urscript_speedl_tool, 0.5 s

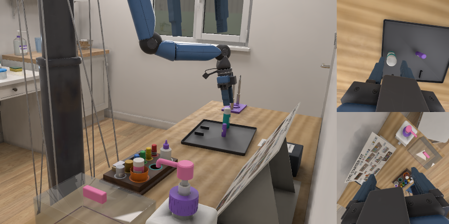R 67 33 694, 13 99 -9, -92 8 -37, 94. L 286 386 1422, 19 98 -10, -46 0 -89, 44. Base. Camera 517, 1 30 95, 100 -4 0

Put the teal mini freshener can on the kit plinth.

speedl(in_tool([0.000, 0.000, 0.000, 0.00, 0.00, 0.00]), a=5) # right
rq_move(0) # right
speedl(in_tool([-0.007, -0.001, 0.026, 0.00, 0.00, 0.00]), a=5) # left
rq_move(136) # left
set_base([0.000, 0.000, 0.000])
